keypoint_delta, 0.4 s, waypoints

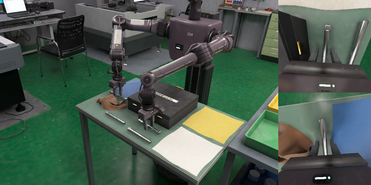R -134 783 1383, 0 100 0, 69 0 73, 37. L 63 782 1042, 6 100 6, -71 8 -69, 40. Base. Camera 797, 1 48 88, 100 -1 0

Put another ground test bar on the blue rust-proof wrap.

R500500500506500506494500492 L501500500505499505493500494 B500500500
